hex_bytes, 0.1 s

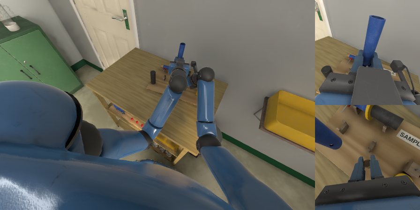R 178 559 538, -22 81 54, 93 0 37, 18. L 119 396 558, 15 18 97, 99 4 -16, 25. Base. Camera 1438, 0 83 55, 100 0 0

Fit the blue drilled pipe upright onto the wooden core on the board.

8008008008018007F2E9C8028037F98067FC7F0DF4800800800
